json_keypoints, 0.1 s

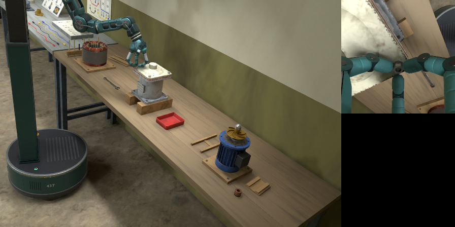R 490 -283 229, 1 -1 -100, -73 68 -1, 18, tips 0 -17 137, 15 8 136, -15 9 136. Base. Camera -3 -1971 986, 35 79 -51, 94 -33 13
{"arm": {"points": [489.1, -282.6, 349.5, 503.8, -296.4, 229.7, 476.0, -270.6, 229.3], "thumb": [0.0, -17.5, 136.5], "index": [14.7, 8.5, 136.1], "middle": [-15.0, 8.6, 136.5]}, "base": [0.0, 0.0, 0.000]}

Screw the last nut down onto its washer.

{"arm": {"points": [489.2, -282.8, 349.4, 498.3, -293.8, 229.4, 480.4, -272.0, 229.4], "thumb": [0.0, -12.6, 136.5], "index": [10.7, 6.5, 136.1], "middle": [-11.0, 5.7, 136.5]}, "base": [0.2, 0.0, 0.000]}
